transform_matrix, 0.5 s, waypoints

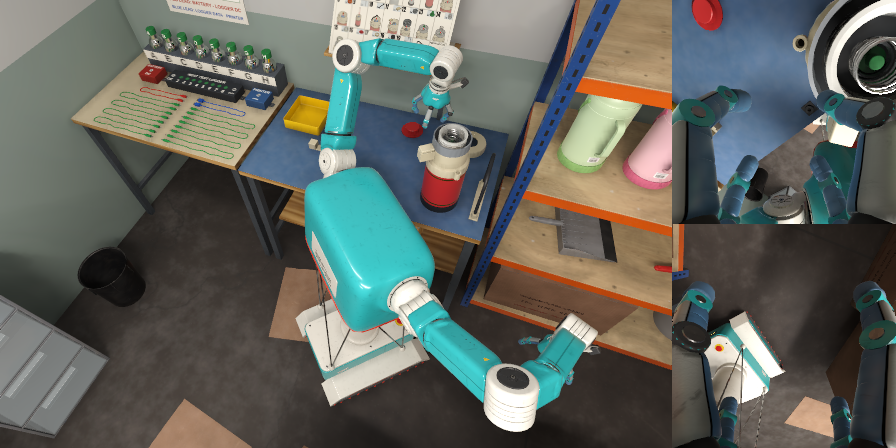R 334 -506 830, 0 -2 -100, -96 -30 0, 126, tips 0 -72 124, 72 0 123, 0 73 123, -73 0 123. L 365 223 1126, 3 20 -98, 68 -72 -13, 70, tips 0 42 123, 42 0 123, 0 -42 123, -42 0 123. Base. Camera -256 -611 2019, 18 54 -82, 92 -40 -6
right matrix: 0.296 -0.955 0.004 0.334 -0.955 -0.296 -0.018 -0.506 0.019 0.001 -1.000 0.830; gripper: 0.126; thumb: 0.000 -0.072 0.124; index: 0.072 0.000 0.123; middle: 0.000 0.073 0.123; ring: -0.073 0.000 0.123
left matrix: 0.736 0.677 0.026 0.365 0.659 -0.724 0.204 0.223 0.157 -0.133 -0.979 1.126; gripper: 0.070; thumb: 0.000 0.042 0.123; index: 0.042 0.000 0.123; middle: 0.000 -0.042 0.123; ring: -0.042 0.000 0.123
base: 0.000 0.000 0.000

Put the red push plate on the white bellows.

right matrix: 0.295 -0.955 0.005 0.335 -0.955 -0.295 -0.020 -0.506 0.020 0.001 -1.000 0.830; index: 0.073 0.000 0.123; middle: 0.000 0.073 0.124
left matrix: 0.565 0.825 0.001 0.358 0.821 -0.562 0.101 0.325 0.084 -0.056 -0.995 1.025; gripper: 0.071
